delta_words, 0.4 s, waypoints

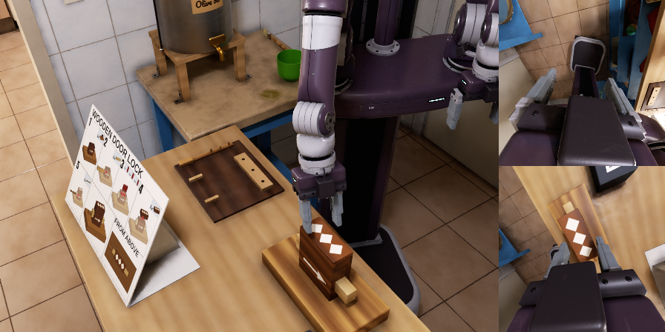R 111 787 686, 8 95 -29, -97 0 -26, 53. L 482 738 941, 0 100 0, -99 0 -15, 94. Base. Camera 1012, -3 67 74, 100 5 0

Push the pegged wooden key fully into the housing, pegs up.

R left 29 down 8 away 38 tipaway 13 cw 24 tipleft 1 close 14 L right 0 tipaway 0 B500500500
